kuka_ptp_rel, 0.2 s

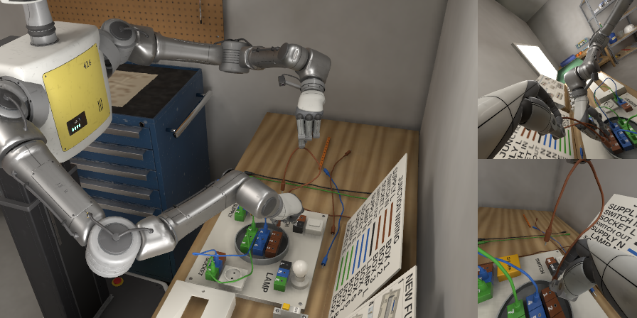R joints 53 26 -61 88 65 -48 23, 643 76 88, -25 27 -93, 68 73 4, 0, tips 17 39 134, 17 60 135, 7 49 68, -11 47 60. L joints 53 51 -34 96 105 -62 -36, 683 146 290, 7 -34 -94, -20 92 -34, 0, tips 19 -46 123, 20 -58 124, 7 -49 67, -11 -46 60. Torso joints 799. Base. Camera 912 -895 966, -30 77 -56, 94 35 -3

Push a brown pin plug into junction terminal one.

R: GRIP(0.5)
